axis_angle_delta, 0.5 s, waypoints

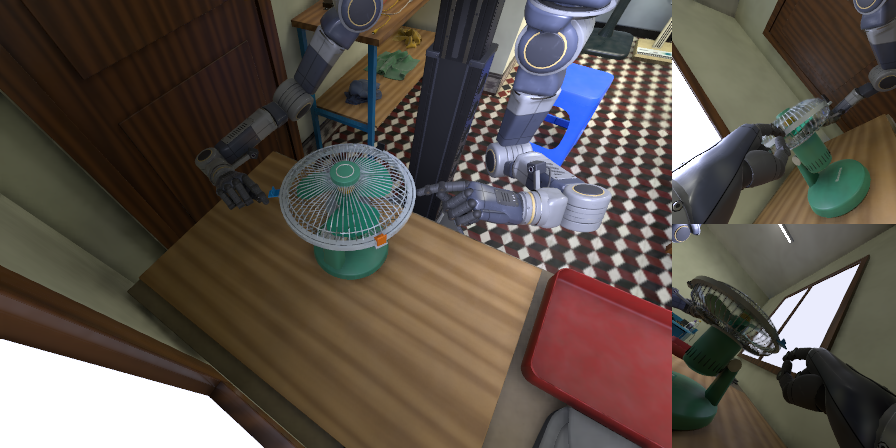R 558 -181 135, 27 85 -44, 13 42 90, 0, tips 33 78 95, 29 110 122, 5 41 64, -10 38 59, -22 37 54. L 389 169 176, 36 -66 -66, -31 58 -75, 0, tips 32 -78 94, 29 -110 121, 5 -40 64, -10 -37 59, -22 -38 55. Base. Camera 788 240 686, -44 -38 -82, -56 82 -8

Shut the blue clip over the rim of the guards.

right position: -1.1 1.9 0.9; rotation: -0.88 0.28 -0.39 0.4; thumb: 0.0 0.0 0.0; middle: 0.0 0.0 0.0; ring: 0.0 0.0 0.0; little: 0.0 0.0 0.1
left position: 0.0 0.0 0.0; thumb: 0.0 0.0 0.0; index: 0.0 0.0 0.0; middle: 0.0 0.0 0.0; ring: 0.0 0.0 0.0; little: 0.0 0.0 0.0
